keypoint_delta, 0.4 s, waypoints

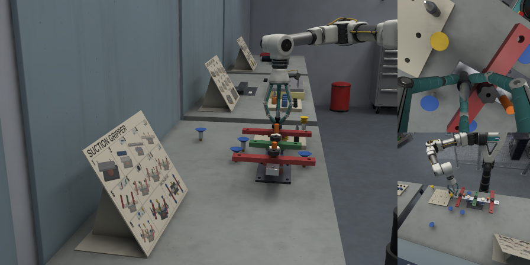R 305 458 1786, -1 100 -4, -18 -4 -98, 15, tips 0 -14 198, 13 8 198, -11 7 198. Base. Camera 603, 0 27 96, 100 0 0

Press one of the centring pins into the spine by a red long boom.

R500522500503501514498500486t500526490i466477481m534480482 B500500500
